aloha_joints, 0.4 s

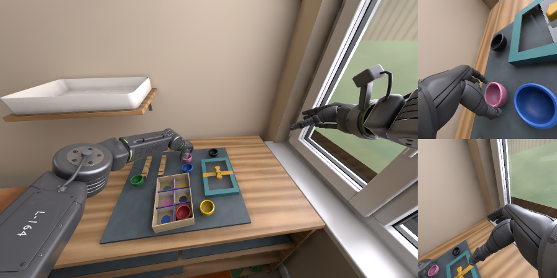R joints 35 106 -1 142 73 -65 129, 427 -290 385, 64 49 -59, 61 -79 0, 81, tips 13 -10 103, 18 89 104, 3 90 105, -11 90 102, -24 88 86. L joints 92 8 -119 51 95 -32 2, 702 33 54, 15 17 -97, -74 67 0, 43, tips 13 -2 105, 13 -77 105, 5 -37 62, -9 -34 56, -19 -34 49. Torso joints 607. Base. Camera 140 -13 554, 81 -11 -58, -13 -99 0
[1.608, 0.146, -2.082, 0.896, 1.665, -0.558, 0.040, 0.53, 0.013, -0.002, 0.105, 0.013, -0.077, 0.105, 0.005, -0.037, 0.062, -0.009, -0.034, 0.056, -0.019, -0.034, 0.049, 0.615, 1.851, -0.018, 2.475, 1.276, -1.137, 2.256, 1.00, 0.013, -0.010, 0.103, 0.018, 0.089, 0.104, 0.003, 0.090, 0.105, -0.011, 0.090, 0.102, -0.024, 0.088, 0.086, 0.607, 0.000, 0.000, 0.000]

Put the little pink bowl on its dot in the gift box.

[1.581, 0.138, -2.081, 0.872, 1.658, -0.544, 0.033, 0.54, 0.013, -0.001, 0.104, 0.013, -0.078, 0.105, 0.005, -0.037, 0.062, -0.009, -0.034, 0.055, -0.018, -0.034, 0.049, 0.615, 1.851, -0.018, 2.476, 1.276, -1.137, 2.256, 1.00, 0.013, -0.010, 0.103, 0.018, 0.089, 0.104, 0.003, 0.090, 0.105, -0.011, 0.090, 0.102, -0.024, 0.088, 0.086, 0.607, 0.000, 0.000, 0.000]
